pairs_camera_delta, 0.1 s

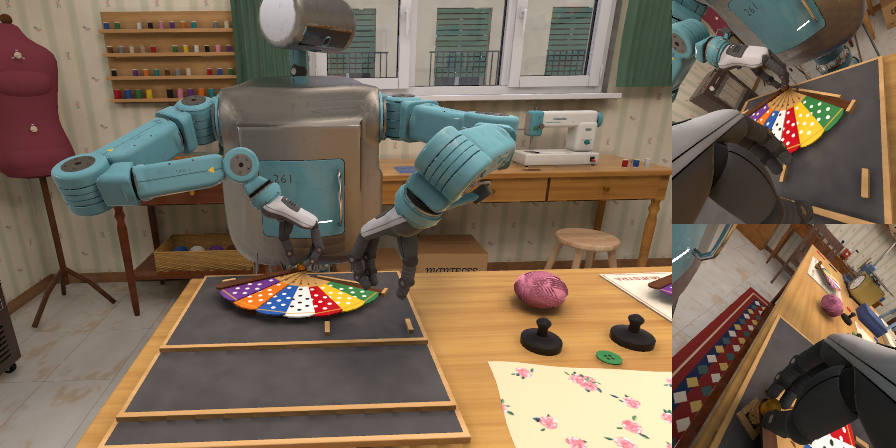R -72 73 861, 2 95 30, 99 2 -11, 11, tips 14 33 124, 24 60 125, 6 59 125. L 76 91 634, 1 96 30, 72 20 -67, 42, tips 15 -18 124, 21 -75 125, 4 -75 125. Base. Camera 385, -1 -95 -30

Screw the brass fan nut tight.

R: position x=+0 y=+0 z=-1 rotation rx=-0.1 ry=-0.1 rz=+0.0 grip=+2 thumb thumb_x=+0 thumb_y=-1 thumb_z=+0 index index_x=+0 index_y=+2 index_z=+0 middle middle_x=+0 middle_y=+2 middle_z=+0 | L: position x=+0 y=+0 z=+0 grip=+1 thumb thumb_x=+0 thumb_y=+0 thumb_z=+0 index index_x=+0 index_y=+0 index_z=+0 middle middle_x=+0 middle_y=+0 middle_z=+0 | base forward=+0 left=+0 turn_left=+0.0
